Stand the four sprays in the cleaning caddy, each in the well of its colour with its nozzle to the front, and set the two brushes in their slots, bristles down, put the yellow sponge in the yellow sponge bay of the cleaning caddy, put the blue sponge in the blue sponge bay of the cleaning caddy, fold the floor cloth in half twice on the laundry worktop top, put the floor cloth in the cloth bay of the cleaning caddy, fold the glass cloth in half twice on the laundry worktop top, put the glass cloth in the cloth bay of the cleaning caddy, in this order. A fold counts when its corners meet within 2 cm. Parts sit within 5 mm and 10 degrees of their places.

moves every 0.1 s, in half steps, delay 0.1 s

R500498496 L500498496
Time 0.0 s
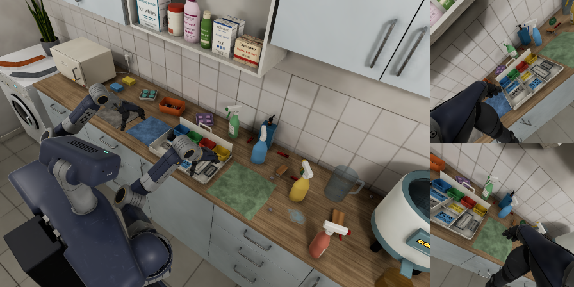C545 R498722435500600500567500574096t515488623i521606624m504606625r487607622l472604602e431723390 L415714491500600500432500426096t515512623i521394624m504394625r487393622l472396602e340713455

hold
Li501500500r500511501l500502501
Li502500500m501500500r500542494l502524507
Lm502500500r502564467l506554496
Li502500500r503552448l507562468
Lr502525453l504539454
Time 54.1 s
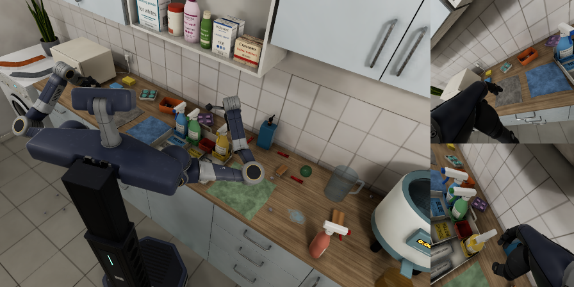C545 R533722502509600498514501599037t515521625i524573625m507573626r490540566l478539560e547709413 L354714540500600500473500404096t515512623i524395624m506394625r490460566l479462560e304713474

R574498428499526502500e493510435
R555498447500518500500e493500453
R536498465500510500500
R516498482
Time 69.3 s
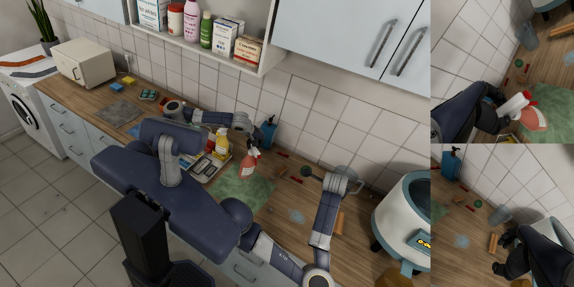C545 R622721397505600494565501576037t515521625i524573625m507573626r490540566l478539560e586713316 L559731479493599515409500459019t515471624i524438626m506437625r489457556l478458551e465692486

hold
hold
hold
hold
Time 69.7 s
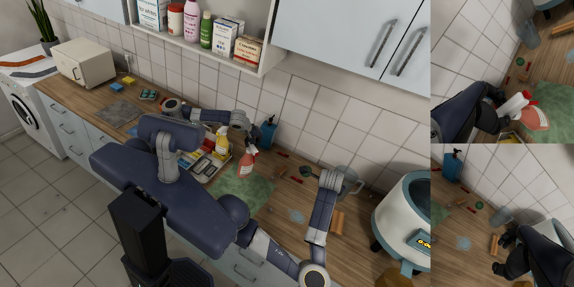C545 R620721399505600494565501576037t515521625i524573625m507573626r490540566l478539560e584713318 L557731481493599515409500459019t515471624i524438625m506437625r489457556l478458551e463692489

hold
hold
hold
hold
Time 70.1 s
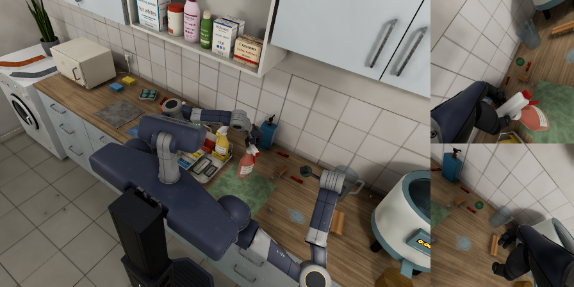C545 R621722399505600494565501576037t515521625i524573625m507573626r490540566l478539560e584712318 L558731481493599515409500458019t515471624i524438626m506437625r489457556l478458551e463692489

hold
R496498498 L479490501500504500500
L458486507500508500500
L431482516500514500500
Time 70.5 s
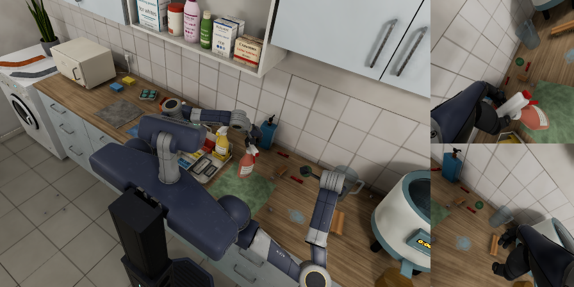C545 R621722399505600494565501576037t515521625i524573625m507573626r490540566l478539560e584713318 L557731481493599515408500460019t515471624i524438625m506437625r489457556l478458551e462692489

L411480523498522499500e407508523
L400480531498528499500e391514519
L398482535500530500500e390528512
L399486538499534502500e394536503
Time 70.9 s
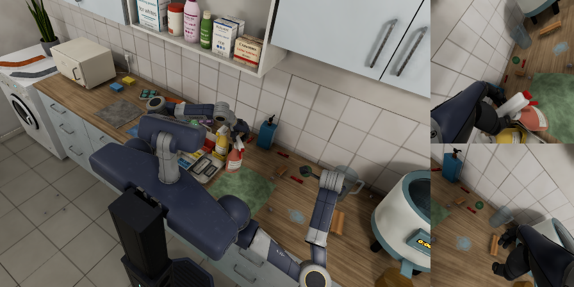C545 R621722399505600494565501576037t515521625i524573625m507573626r490540566l478539560e584712318 L539728486496599516403500474019t515471624i524438626m506437625r489457556l478458551e442694494

L401490543499536502500t503479494e401542496
L403490547497536501500e409542489
L404490549497538501500e424540485
L408492556499538502500e437540483
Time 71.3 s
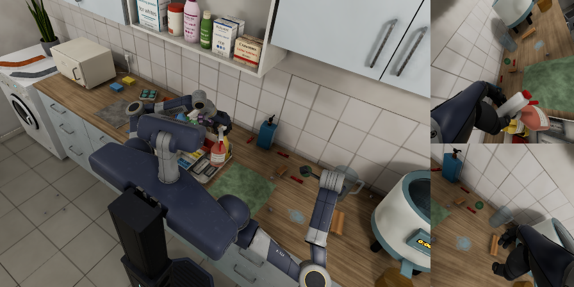C545 R621722399505600494565501576037t515521625i524573625m507573626r490540566l478539560e584712318 L518726496500599516400500500019t515471624i524438626m506437625r489457556l478458551e420703493

L413492563499538502500e462534487
L429490576497538501500e483516493
L448490586497536501500
L480490594500534500500
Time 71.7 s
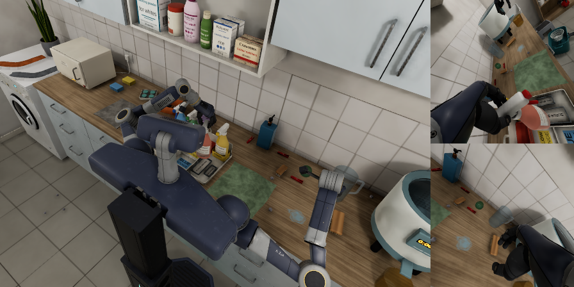C545 R620722399505600494565501576037t515521625i524573625m507573626r490540566l478539560e584713318 L500725510505599515404500529019t515471624i524438626m506437625r489457556l478458551e410710490

L512492594502532501500
L531498584501528503500
L540502570499522502500
L538508553502516501500
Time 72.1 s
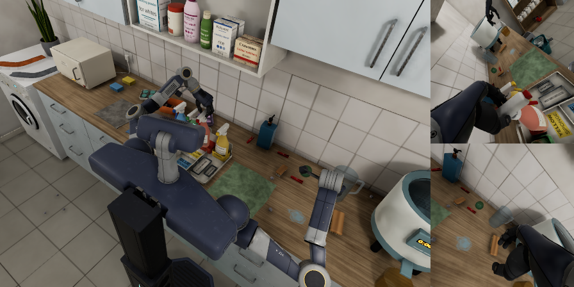C545 R620722399505600494565501576037t515521625i524573625m507573626r490540566l478539560e584713318 L500724531508599513414500551019t515471624i524438626m506437625r489457556l478458551e425706494

L528514533502512501500
L515514515502508501500
hold
L498498499
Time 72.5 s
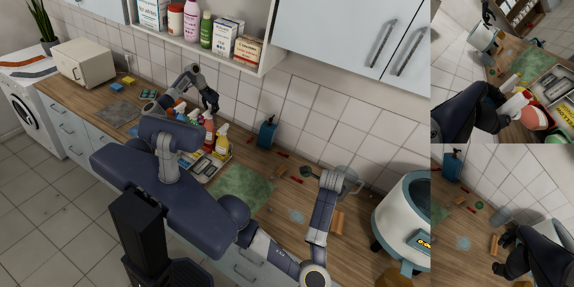C545 R621722399505600494565501576037t515521625i524573625m507573626r490540566l478539560e584713318 L507728540509599512419500559019t515471624i524438626m506437625r489457556l478458551e440701495

hold
hold
hold
hold
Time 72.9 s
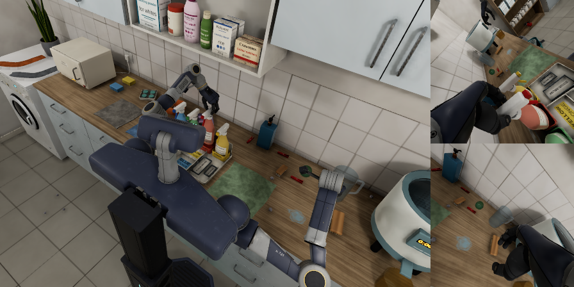C545 R620722399505600494565501576037t515521625i524573625m507573626r490540566l478539560e584713318 L507728540509599512419500559019t515471624i524438626m506437625r489457556l478458551e440701495

hold
L498494495
hold
hold
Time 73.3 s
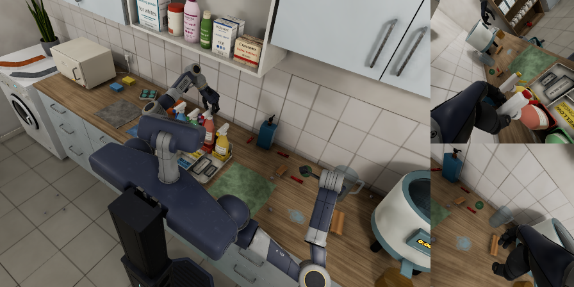C545 R621722399505600494565501576037t515521625i524573625m507573626r490540566l478539560e584713318 L507728540509599512419500559019t515471624i524438626m506437625r489457556l478458551e440701495

hold
L497504494e496498500
L494512490502498501500
L496516491
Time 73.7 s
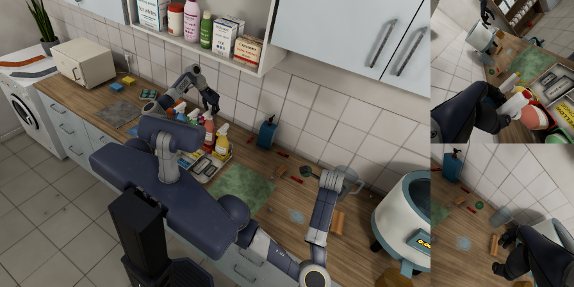C545 R621722399505600494565501576037t515521625i524573625m507573626r490540566l478539560e584712318 L507729540509599513419499559019t515471624i524438626m506437625r489457556l478458551e440701495

L496514495
L497512496
L497516496
hold
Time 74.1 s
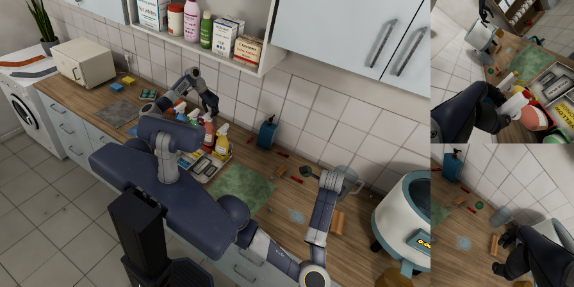C545 R620721399505600494565501576037t515521625i524573625m507573626r490540566l478539560e584712318 L507732538509599514419499558018t515471624i524438626m506438625r489457556l478458551e437704495

hold
L497514505
hold
hold
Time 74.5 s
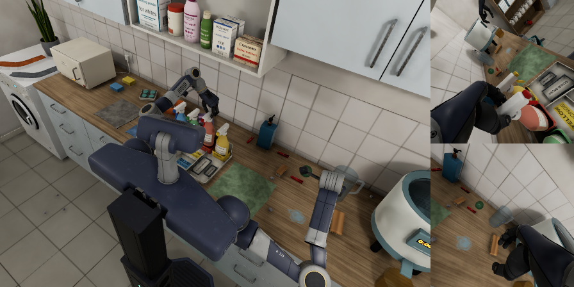C545 R621722399505600494565501576037t515521625i524573625m507573626r490540566l478539560e584712318 L507732538509599514419499558018t515471624i524438625m506438625r489457556l478458551e437704495

hold
L496504503
L496492503
L499484502
L499476497
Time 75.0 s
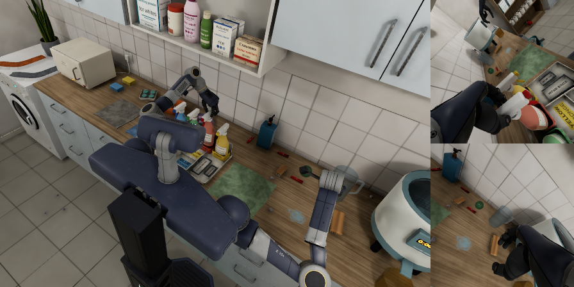C545 R621722399505600494565501576037t515521625i524573625m507573626r490540566l478539560e584713318 L507731539508599513419499558019t515472624i524438626m506438625r489457556l478458551e438704495

L497478494
L495486493
hold
hold
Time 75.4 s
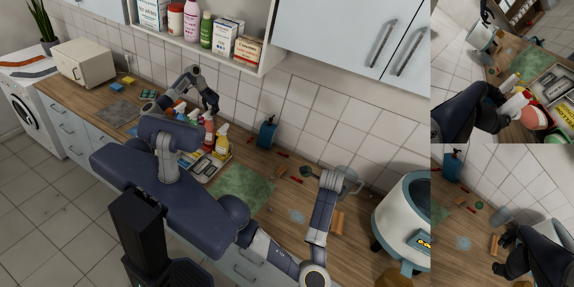C545 R621721399505600494565501576037t515521625i524573625m507573626r490540566l478539560e584712318 L507728539508599513419499558019t515472624i524438626m506438625r489457556l478458551e438702495

hold
hold
L498506495
L496514491
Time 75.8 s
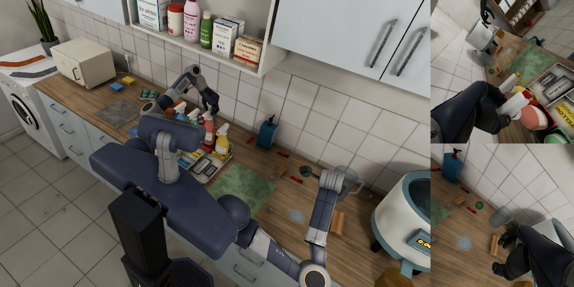C545 R621722399505600494565501576037t515521625i524573625m507573626r490540566l478539560e584712318 L507729539508599513419499558019t515472624i524438626m506438625r489457556l478458551e438702495

L495520493498498499500
L497518496
hold
L497500496
